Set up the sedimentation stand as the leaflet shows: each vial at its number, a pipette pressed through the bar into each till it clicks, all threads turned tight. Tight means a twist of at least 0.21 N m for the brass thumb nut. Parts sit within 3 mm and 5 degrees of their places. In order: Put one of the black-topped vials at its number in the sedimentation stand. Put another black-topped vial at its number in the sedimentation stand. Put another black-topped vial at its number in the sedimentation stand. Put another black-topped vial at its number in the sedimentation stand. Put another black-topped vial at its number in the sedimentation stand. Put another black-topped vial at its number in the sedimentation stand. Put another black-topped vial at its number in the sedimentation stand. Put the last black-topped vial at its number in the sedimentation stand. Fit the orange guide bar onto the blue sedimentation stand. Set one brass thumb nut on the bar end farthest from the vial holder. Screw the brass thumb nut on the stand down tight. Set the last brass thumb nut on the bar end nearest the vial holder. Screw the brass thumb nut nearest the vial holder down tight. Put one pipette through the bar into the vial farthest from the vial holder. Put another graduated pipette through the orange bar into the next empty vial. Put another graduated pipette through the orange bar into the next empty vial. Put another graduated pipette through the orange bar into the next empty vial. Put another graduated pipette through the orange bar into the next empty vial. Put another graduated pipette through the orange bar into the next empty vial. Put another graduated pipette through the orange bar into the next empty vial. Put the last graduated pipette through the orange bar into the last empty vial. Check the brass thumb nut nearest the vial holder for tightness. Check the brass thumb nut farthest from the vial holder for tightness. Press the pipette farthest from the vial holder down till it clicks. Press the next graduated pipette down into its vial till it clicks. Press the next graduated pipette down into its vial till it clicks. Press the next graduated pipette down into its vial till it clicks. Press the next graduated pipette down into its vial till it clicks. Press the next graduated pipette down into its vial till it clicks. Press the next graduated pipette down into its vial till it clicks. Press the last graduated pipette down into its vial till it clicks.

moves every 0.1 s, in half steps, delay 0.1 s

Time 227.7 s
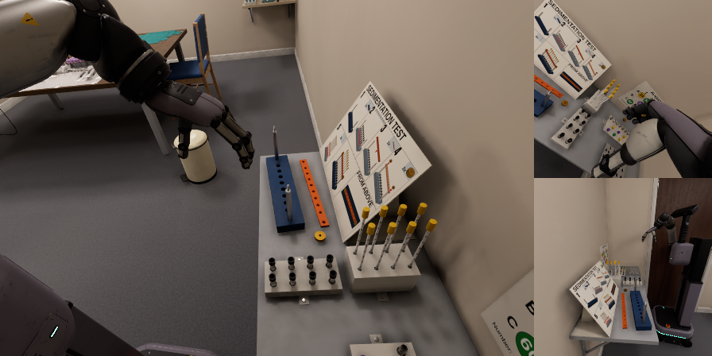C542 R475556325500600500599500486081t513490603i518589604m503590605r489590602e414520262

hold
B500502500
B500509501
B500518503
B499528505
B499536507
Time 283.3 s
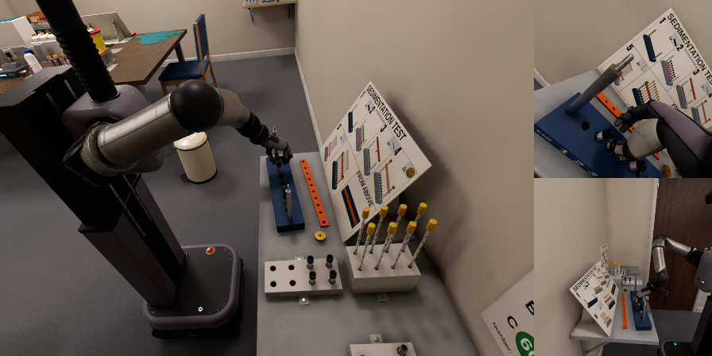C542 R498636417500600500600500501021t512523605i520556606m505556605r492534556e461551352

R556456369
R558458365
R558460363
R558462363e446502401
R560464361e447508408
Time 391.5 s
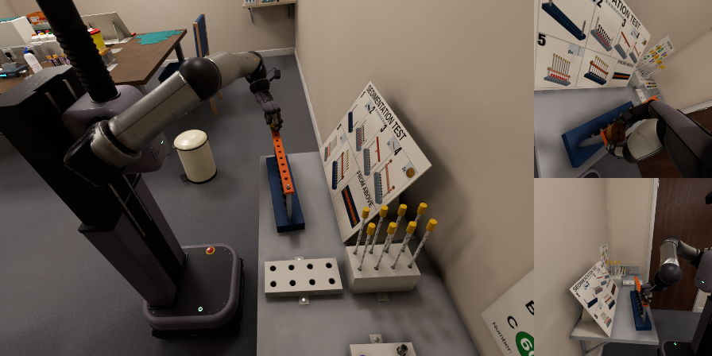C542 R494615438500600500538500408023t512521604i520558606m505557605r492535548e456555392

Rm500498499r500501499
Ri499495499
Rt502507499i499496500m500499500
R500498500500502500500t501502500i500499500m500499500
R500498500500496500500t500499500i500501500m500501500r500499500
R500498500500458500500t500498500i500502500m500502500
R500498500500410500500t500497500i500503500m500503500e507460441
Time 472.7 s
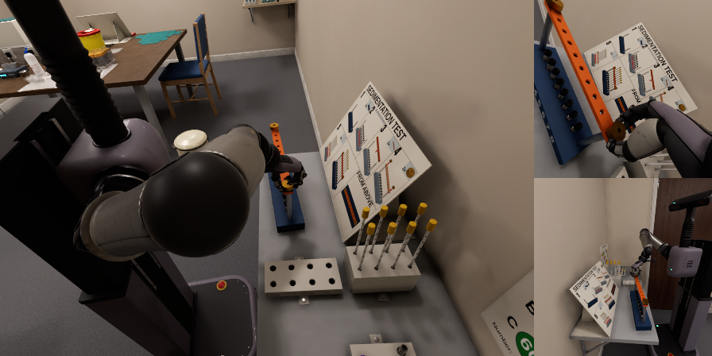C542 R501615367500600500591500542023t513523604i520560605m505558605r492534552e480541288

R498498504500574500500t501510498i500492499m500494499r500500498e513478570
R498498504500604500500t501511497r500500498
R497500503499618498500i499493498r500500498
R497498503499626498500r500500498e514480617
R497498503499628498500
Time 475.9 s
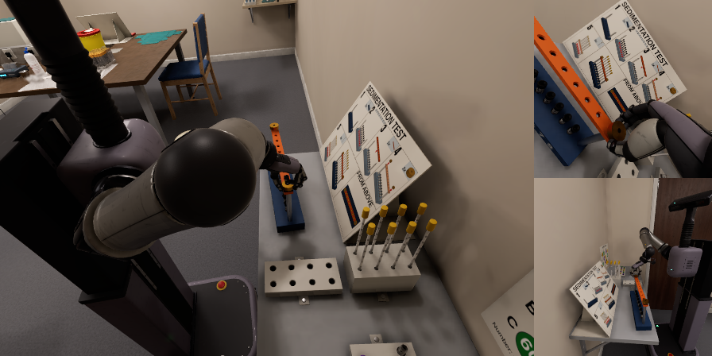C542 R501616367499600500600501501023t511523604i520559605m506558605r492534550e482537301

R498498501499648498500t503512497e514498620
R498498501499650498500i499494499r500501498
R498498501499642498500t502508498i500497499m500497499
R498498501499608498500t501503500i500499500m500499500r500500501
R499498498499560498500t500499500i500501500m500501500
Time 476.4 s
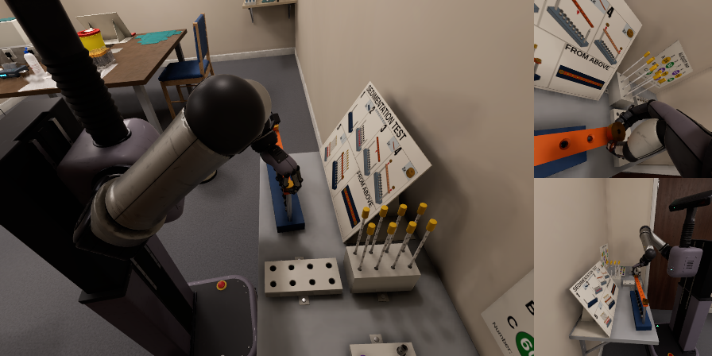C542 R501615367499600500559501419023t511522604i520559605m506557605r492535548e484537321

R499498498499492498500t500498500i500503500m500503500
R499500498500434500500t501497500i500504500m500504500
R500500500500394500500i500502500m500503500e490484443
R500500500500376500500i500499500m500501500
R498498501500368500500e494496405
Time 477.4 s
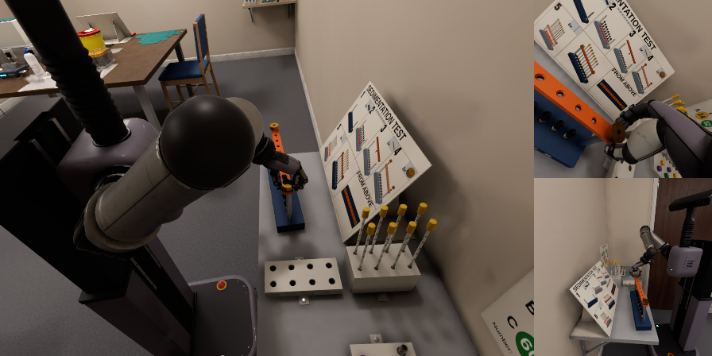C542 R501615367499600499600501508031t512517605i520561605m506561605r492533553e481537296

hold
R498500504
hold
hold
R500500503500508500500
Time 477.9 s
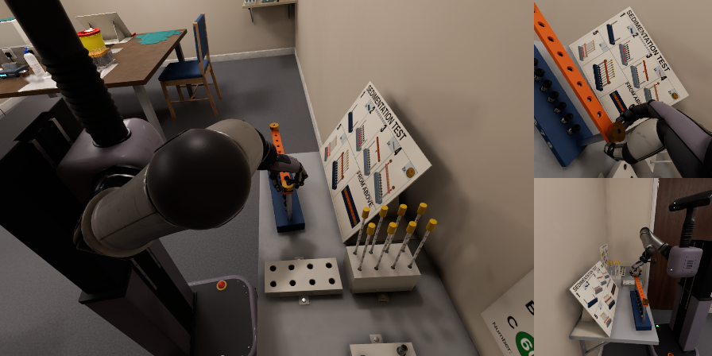C542 R501615367500600500597500526032t512517605i520562605m506562605r492534555e480539293

R498498504500514500500t500505500i500497501m500497501
R500498506t500506499i500490500m500490500
Rt500506500i500495500m500495500
Rt500505500i499499500m500500499
Rt502513497i498494498m499495498
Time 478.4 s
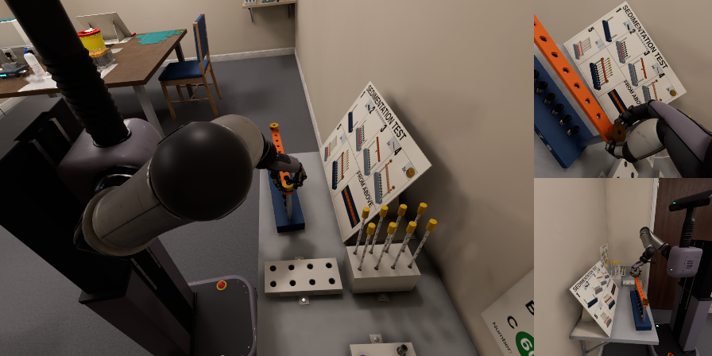C542 R501615367500600500598500520025t512520605i521558606m506558606r492534555e480538295

Rt503525491i498486496m499488495r500500498
R498500501500502500500t504534484i498480493m499482492
R500500500500514500500t503526490i498484495m500486495r500500497
R498498501500526500500t502522492i498486496m500488496
R500498503500524500500r500500498
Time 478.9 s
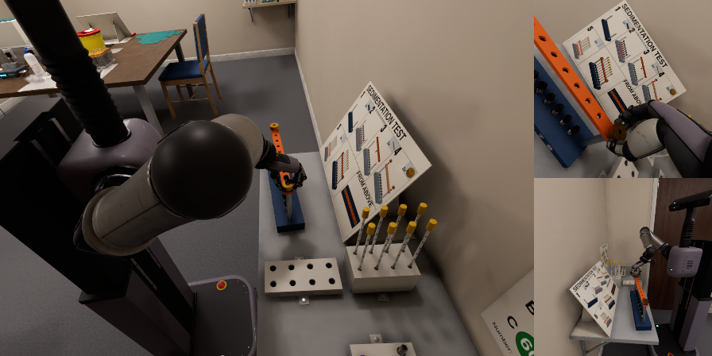C542 R501615367500600500598500518021t512524604i521557605m505557605r492534553e480538295

Rt503523491r500500498
R498498501500508500500
Ri497488496r500500498
hold
Rt505523491r500501498
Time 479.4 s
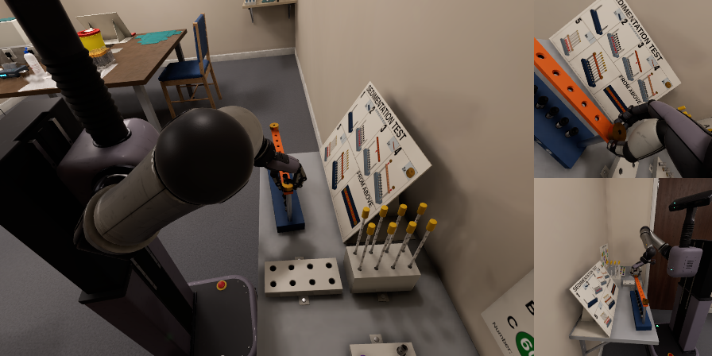C542 R501615368500600500600500507022t511523604i521557605m505557605r492534550e481537298

hold
hold
R498498501500512500500
R498498501500524500500i498487496r500501499
R498498501498534501500
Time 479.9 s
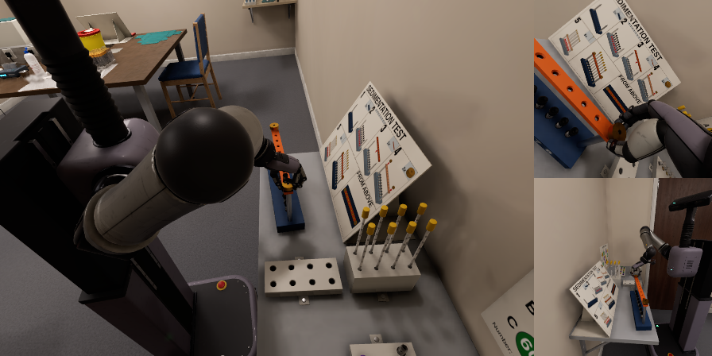C542 R501615367500600500600500505022t512523604i520557605m505557605r492535548e481536300

R498498501500538500500e506496534
R498498501500538500500
R498498501500540500500
R498498501500540500500
R498498501500540500500
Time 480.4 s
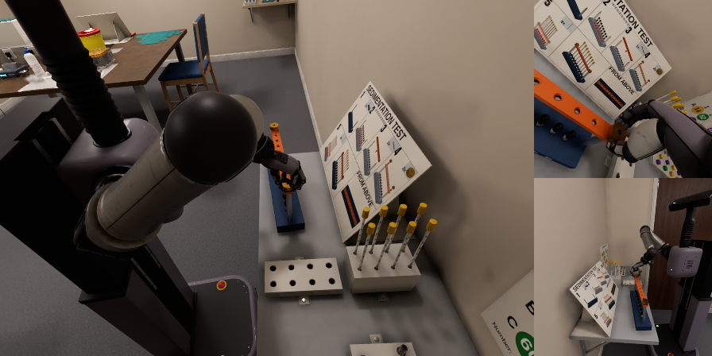C542 R501615367500600500598500481022t513523604i520557605m505557605r492535547e482535306

R498498501500540500500
R498498501500540500500
R498498501500540500500e505502530
R498498501500538500500
R498498501500528500500t502523492m500489496r500501499
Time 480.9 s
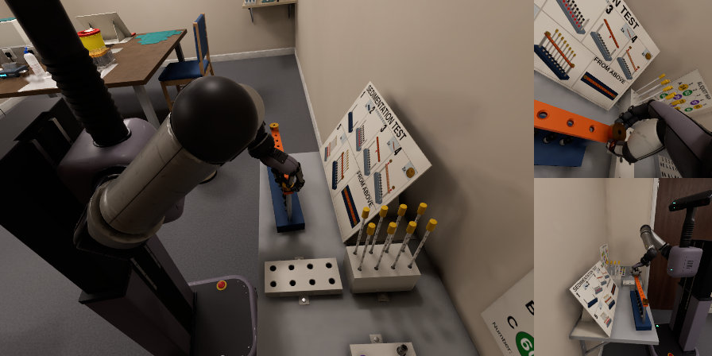C542 R501615368500600500591500458022t513523604i520557605m505557605r492535547e482535312

hold
hold
hold
hold
R497498500500512500500
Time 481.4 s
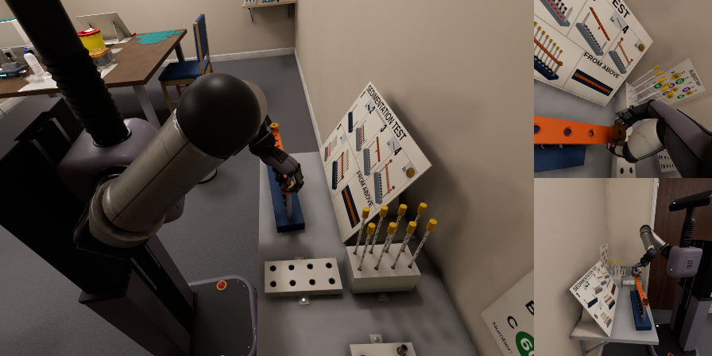C542 R501615368500600500585500447022t512522604i520557605m506557605r492536546e482535314

R497498500500524500500
R497498500500534500500
R497498500498538501500e504506523
R497498500498540501500
R497498500500540500500t503525491i498486496m499488495
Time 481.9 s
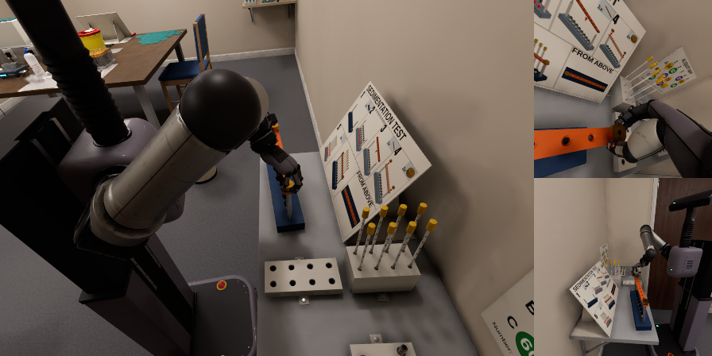C542 R501615368499600500575500434022t512522604i520557605m506557605r492536546e482535317

R497498500500540500500t504528488i498484495m499486494
R497498500500540500500t504530488
R497498500500540500500t505533485i498482494m500485493e506508519
R497498500500540500500
R497498500500540500500
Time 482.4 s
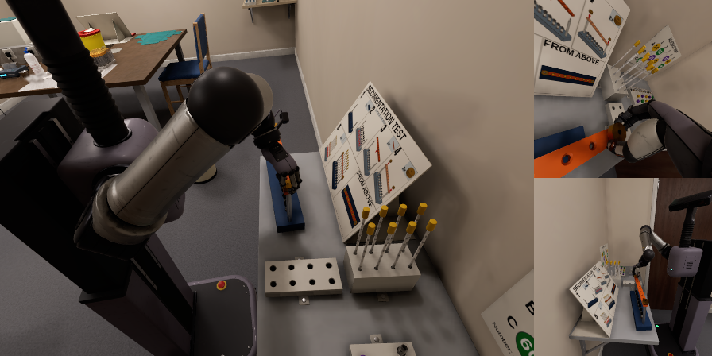C542 R501615368499600500553501415021t511523604i522556605m506557605r492536546e483537322

R497498500500538500500i496483494
R497498500500528500500e494496518
hold
hold
hold
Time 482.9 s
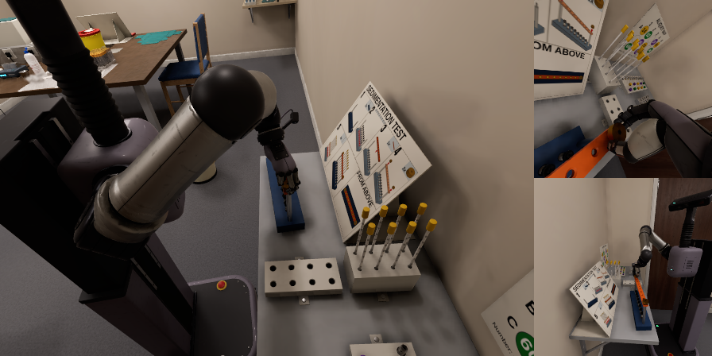C542 R501616368499600500538500408021t511523604i522556605m506557605r492536546e483536325

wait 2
R497496500500494500500t507533485
R497496500500488500500t506526490i497487496m498488495
Rt502509498i499496499m499496499
R498498501500486500500t499499500i500501500m500501500
R498498501500458500500t499498500i500502500m501502500e497494481
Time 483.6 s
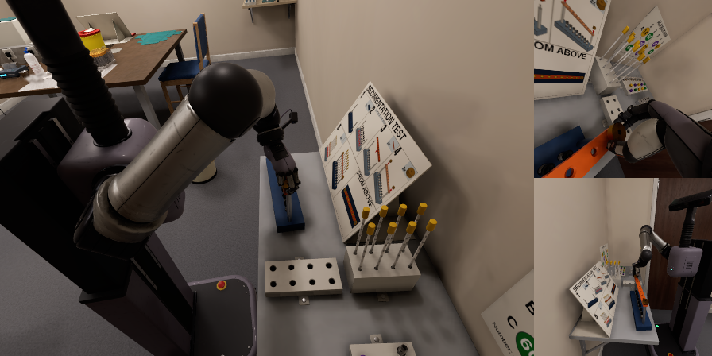C542 R501615368499600500542500409022t512522604i522557605m505557605r492536546e482536324

R498498501500424500500t499497500i500503500m501503500
R498498501500392500500t499496500i500504500m501504500e492486438
R500498500500376500500t500495500i499504500m500505500r500499504
R499498498500370500500t501497500i499502500m499503500r500497505e493496403
R497498500500368500500t502499500m499500500r500498506
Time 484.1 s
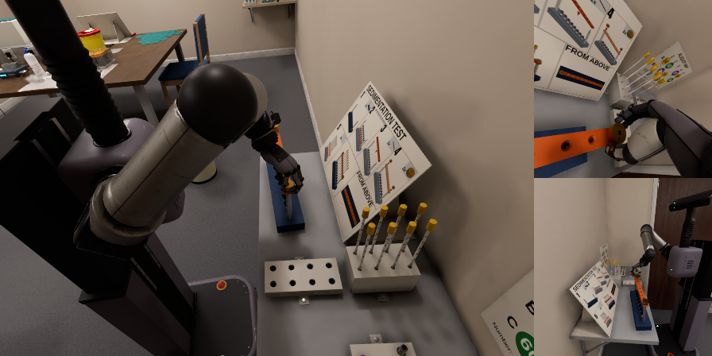C542 R501615368499600500578501437032t511517604i522561606m507562605r492536547e481534317

R497500500502368499500i499499500r500499505
R498498501502374499500t501501500r500500504e492526380
R498498501500406497500
hold
R498500501499474498500
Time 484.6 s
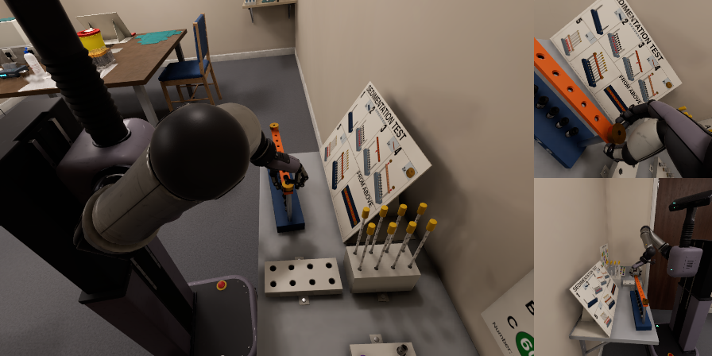C542 R501615367500600500598500519032t512517604i520561606m506562605r492534555e480537295

hold
hold
hold
hold
hold
hold
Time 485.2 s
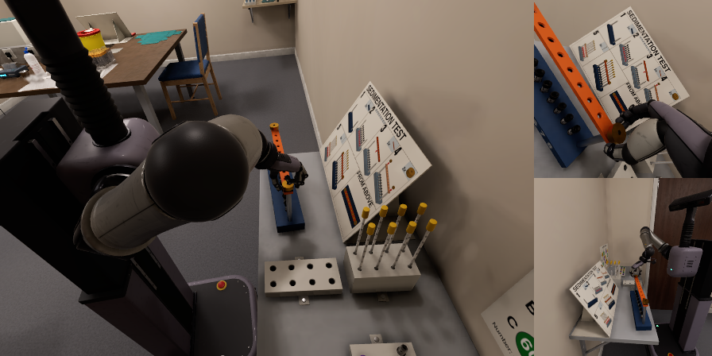C542 R501615367500600499597500525032t512517604i520561606m506562605r492534555e480537294

hold
R498500504
hold
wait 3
R500498500500528500500
R500498500500552500500
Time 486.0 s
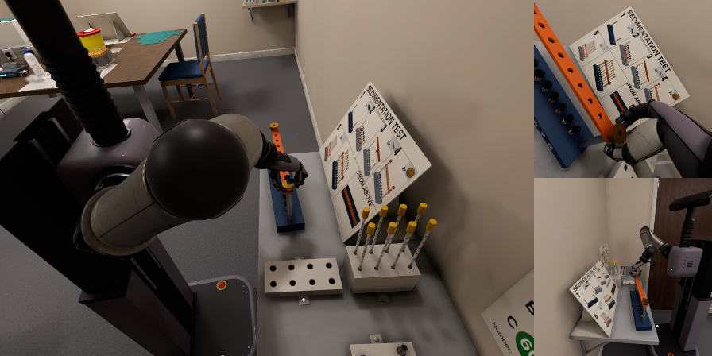C542 R501615368500600499597500524032t512517604i520561606m506562605r492534555e480537295

R500498500500554500500
hold
hold
R499498498
R499498498500502500500
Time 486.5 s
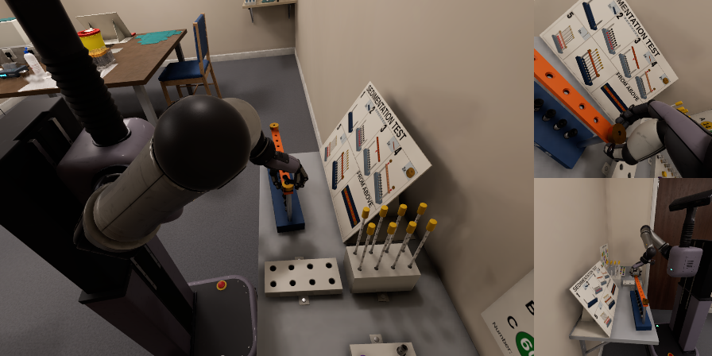C542 R501615368500600500600500500032t512517604i520561606m506562605r492534555e480535301

Rt500504500i500495500m500496500
R498500501t500510500i500494500m500490500
Rt500505500i500494500m500495500
Rt501500500i500498500m500499500
Rt501512497i499492498m499495498r500500499
Rt502526491i498486496m499488495r500500498
R498500501500502500500t504534484i497482493m499484492
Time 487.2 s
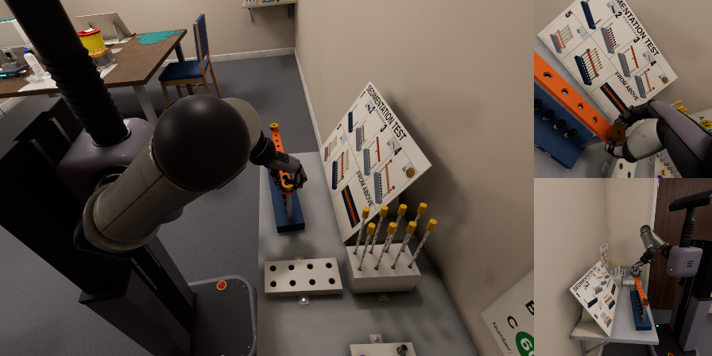C542 R501615367500600500600500500025t513520605i521558606m506558606r492534555e480535301

R498500501500514500500t504533485i497482493r500500498
R498498501500524500500t504533485i497480493m500484493r500500498e503500521
R498498501500524500500r500500498
Rr500500498
hold
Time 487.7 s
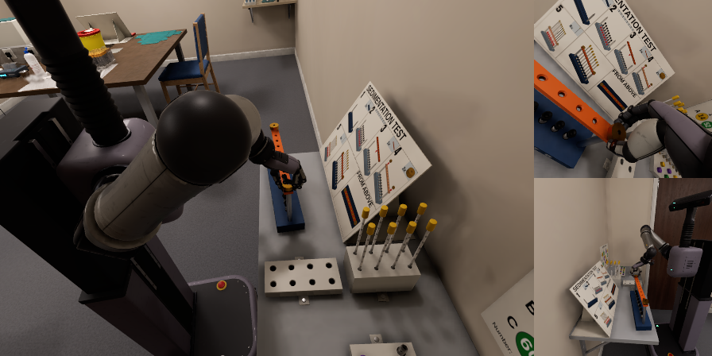C542 R501615367500600500599500490021t512523604i521556605m506556605r492534551e480535304

Rr500500498
hold
hold
Rt506533485m498483493r500501498
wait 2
R500498500500512500500
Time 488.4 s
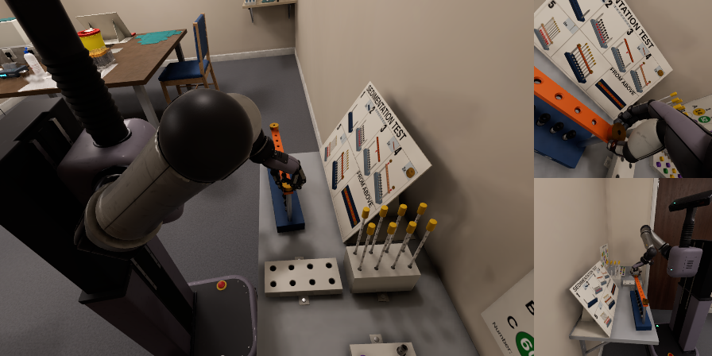C542 R501615368500600500599500488021t511523604i522556605m505556605r492535548e480535304

R500498500500524500500t507533485r500501499
R498498501500534500500
R498498501499538498500
R498498501500540500500
R498498501500540500500e505500533
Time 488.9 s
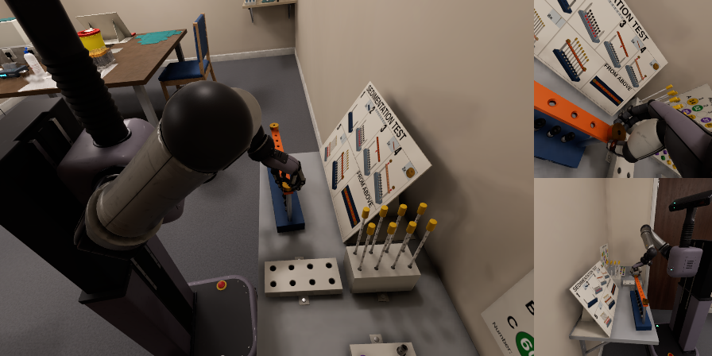C542 R501615368500600500596500472021t512523604i521556605m505556605r492536547e480534309

R497498500500542500500
R497500500500540500500
R497500500500540500500
R497498500500540500500
R497498500500540500500e505506527
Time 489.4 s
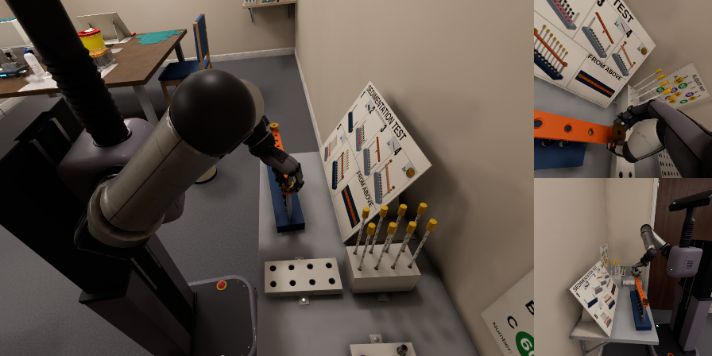C542 R501615368500600500586501448021t511523604i522556605m505556605r492536547e481534315

R497498500498540501500
R497498500500540500500t508534484m500484493
R497498500500540500500
R497498500499530498500
hold
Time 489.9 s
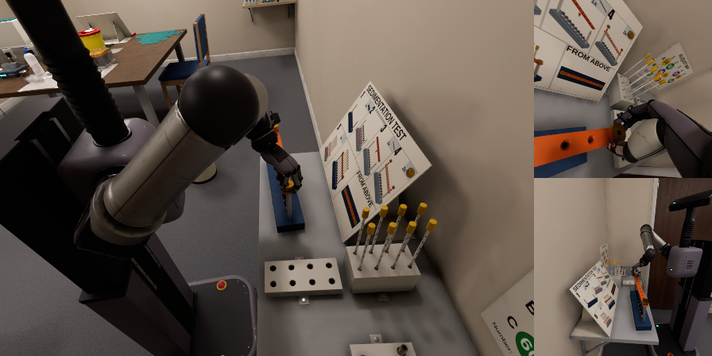C542 R501615368499600500571501430021t511523604i522556605m505556605r492536547e482534319

Rt510534484i495480492
hold
hold
R497498500500512500500
R499498498500524500500
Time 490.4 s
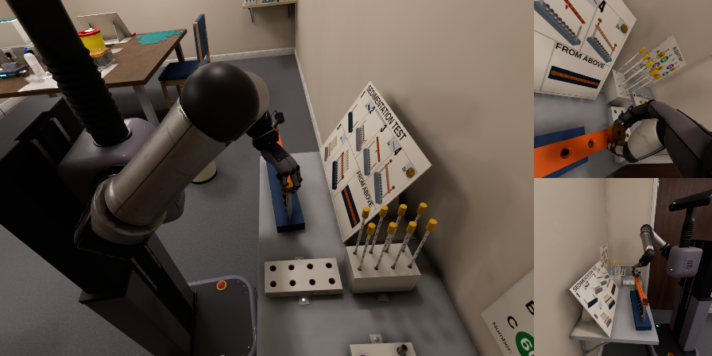C542 R501615368500600500566500425021t511522604i520556606m505556605r492536547e482534321

R500498500500534500500e506510513
R497500500500540500500
R497498500500540500500
R497498500500540500500
R497498500500530500500
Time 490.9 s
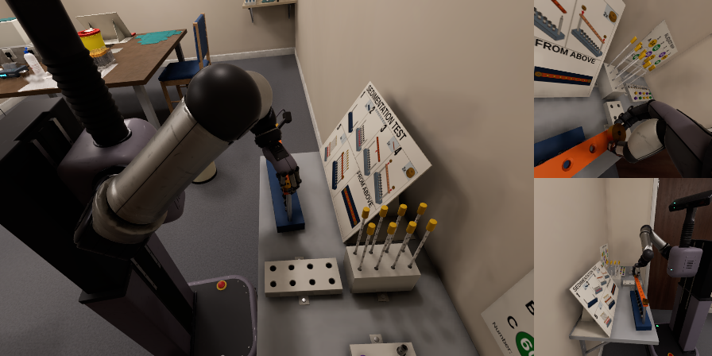C542 R501615368500600500551500414021t510522604i520556605m505556605r492536547e482536323

R497498500500492500500t512534484
hold
R497498500
hold
hold
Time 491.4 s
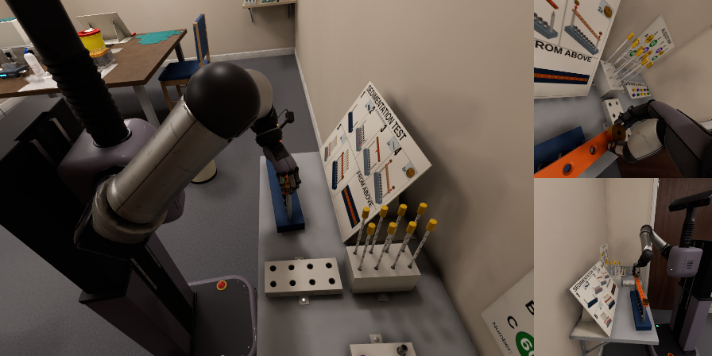C542 R501615368500600500549500413021t511522604i520556605m505556605r492536547e482535324

R497498500500482500500e502500487
R497498500502470499500t509527489i497485495m499488495
R497498500502470499500t503510498i499495499m500496499
R500498500502476499500t499499500i500501500m500501500
R500500500500450500500t498498500i500502500m501503500
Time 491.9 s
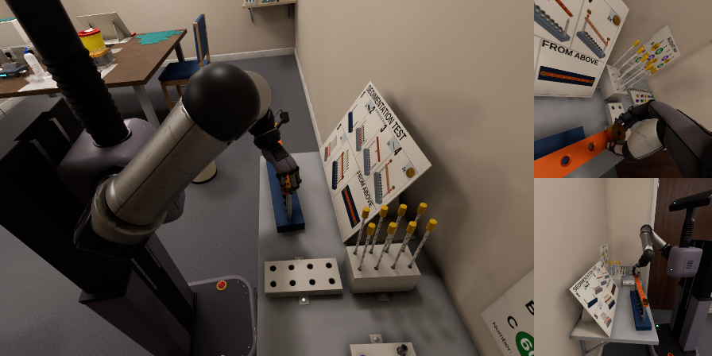C542 R501615368500600500559500419022t513522605i520557606m505556605r492536547e482535322

R500500500500412500500t498497500i500503500m500504500e496494443
R500500500500378500500t499497500i500504500m500504500
R499498498500360500500t500495500m500505500r500499504e493504387
R497498500500354500500t500497500m500502500r500498505
R497498500499358498500t501499500r500498506e490530366
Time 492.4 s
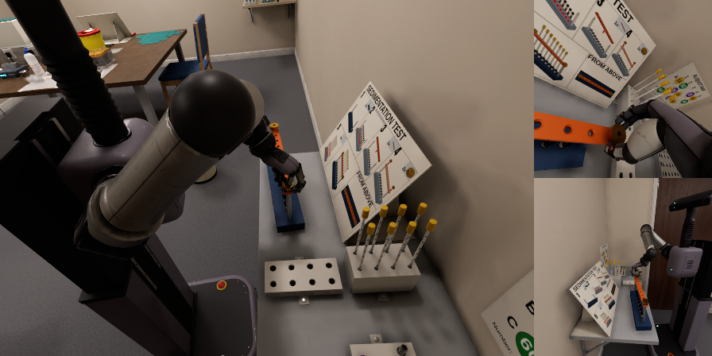C542 R502615367499600501592501461032t512517605i520561606m505561605r492536547e481534311

R497498503500394497500t501501500r500499505
R497498503500436497500
Rr500500502
hold
Rr500500501
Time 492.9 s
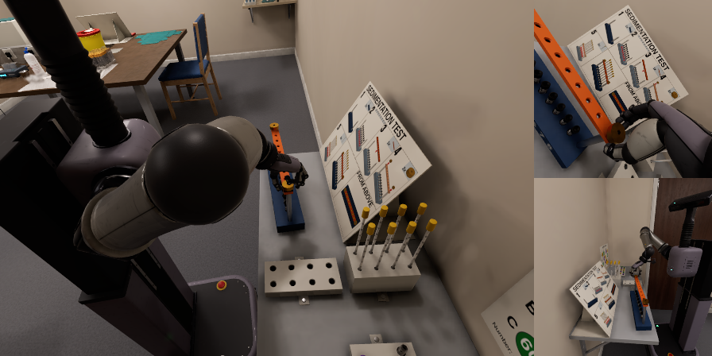C542 R501615367500600500597500526033t513516605i520562606m505562605r492534555e480538293

hold
hold
R500500500500510500500
R497500500500520500500t500505500i500494500m500495500
Rt500506500i500493500
R498498501500514500500t500506500i500493500m500495500
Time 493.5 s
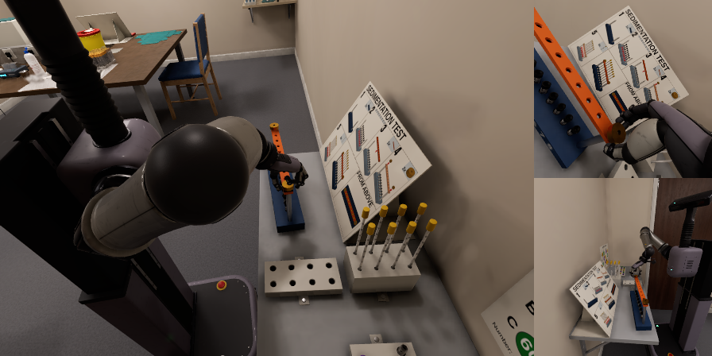C542 R501615367500600500597500523031t513517605i520561606m505561605r492534556e480538294

Rt500505500i500498499
Rt501508498i499493498m500496498
Rt502521493i498487496m500490496r500500498
Rt504532486i497481494m499485493
Rt504533484i497480493m499484493r500500497
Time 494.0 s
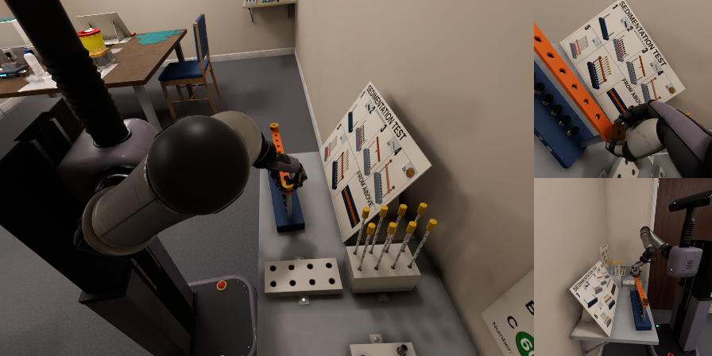C542 R501615367500600500599500517022t513522605i521557606m505557605r492534555e480537295

Rt504533485i497479493m499484493
Rr500500498
R500498500500502500500r500500498
Rr500500498
hold
Rt504533484m501486494r500500498
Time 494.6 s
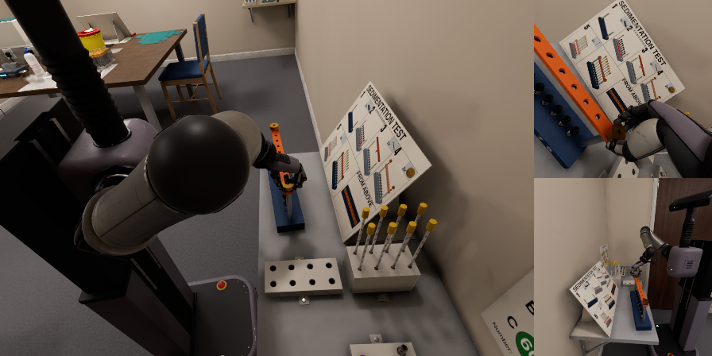C542 R501615367500600500599500516020t513523604i522556606m504555605r492534550e480537296

hold
hold
Rr500501498
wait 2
R498498501500510500500
R498498501500522500500i495479492r500501499
R500498503500530500500
R498498501498534501500
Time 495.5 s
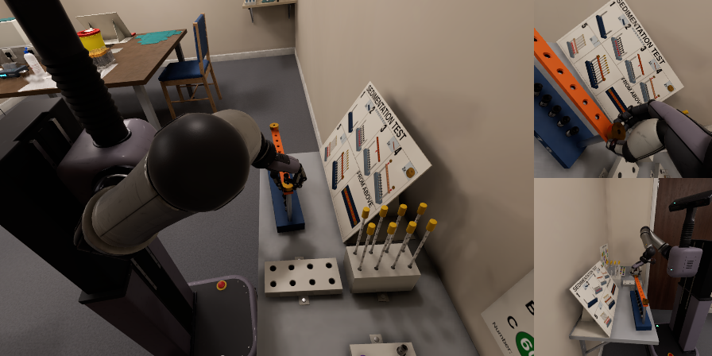C542 R501615367500600501599500512020t513523604i521556606m504556605r492535547e480536297

R498498501498536501500
R499498498500538500500
R499498498500538500500
R497498497500536500500e503496531
R497498497500528500500t511533485i497480492m500484493
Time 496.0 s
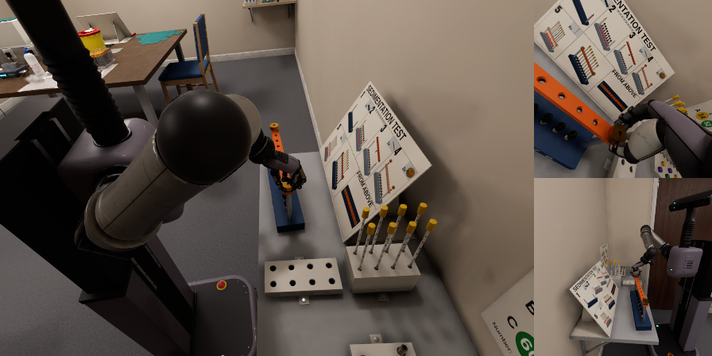C542 R501615368500600501599500490020t507523604i520556606m505557605r492536547e480534304

hold
Rt514533485m500483493
R496498495498504501500
Rt515534485
hold
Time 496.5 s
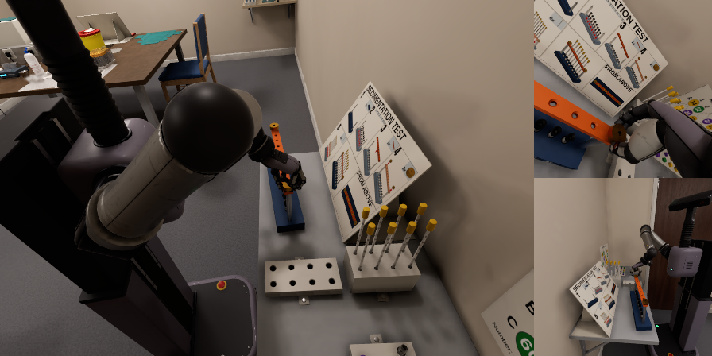C542 R501615368500600501598500478021t507523604i519556606m507557605r492536547e481534307

R497498500500502500500
R497498500500508500500t515534484
R497498500500516500500
R497498500500524500500
R497498500500526500500
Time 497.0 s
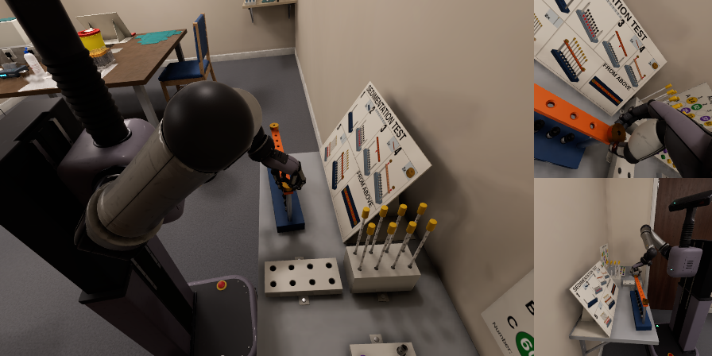C542 R501615367500600501596500473021t508523604i519556606m507556605r492536547e481534308

Rt516535483
R498498501500494500500
hold
hold
hold
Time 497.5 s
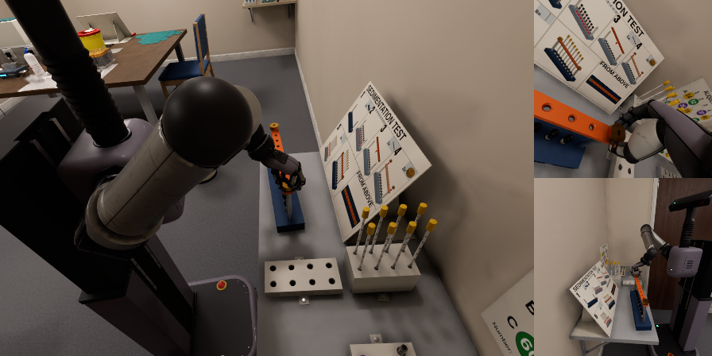C542 R501615367500600501596500472021t509522604i519556606m507556605r492536547e480534308

Rt516535483
R498498504500506500500
R498498504498516501500
R497498505498522501500
hold
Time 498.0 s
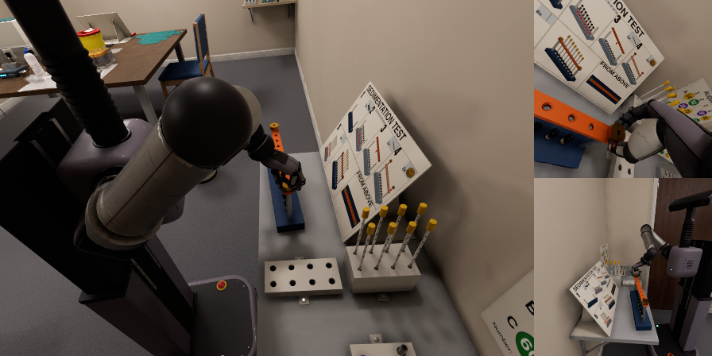C542 R501615367500600500595500468021t509522604i519556606m507556605r492536547e480533309

R497498505500500500500t517535482m497484492
R498498504500474500500e502506477
R498498504500462500500t510519494i499489497m499491497
R500498506500468500500t498500500i500499500m503501501
Rt497498500i500501500m503504501
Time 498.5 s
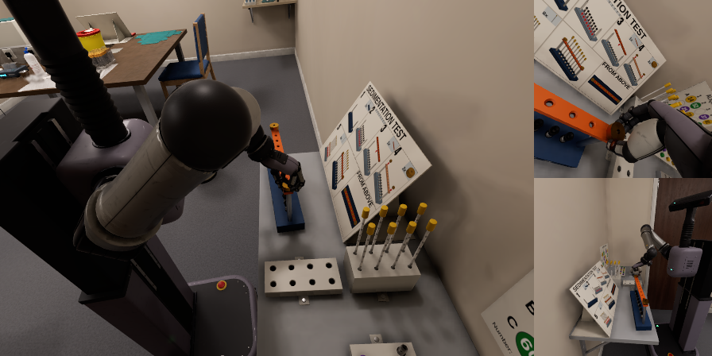C542 R501615367500600500598500479022t512522604i519558606m504555605r492536547e480534306

Rt497497500i499502500m502505501
Rt499497500i499503500m501504500
Rt501493500i500506500m501507500r500499502
Rt502495500i501504500m500506500r500499504
Rt503498500i501502499m499503500r500498505
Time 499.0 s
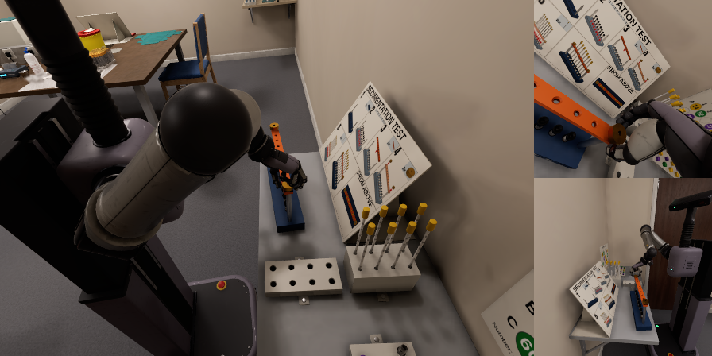C542 R501615368500600500598500483034t510516605i518562606m507562605r492535548e480534306

Ri501499499m499499500r500499505
Rr500499505
Rt501501500
hold
hold
R498480501
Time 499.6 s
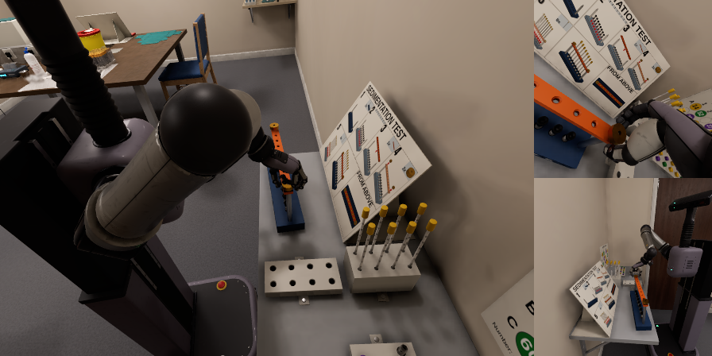C542 R501615368500600500598500483034t512516604i520562605m506563605r492533555e480534306

R502460499500496500500
R509430489500486500500
R519412479500474500500t500504500i500497500m500495500e468494420
R529404467500462500500t500505500i500496500e464506397
R539408456500454500500i500496500m500495500e465522385
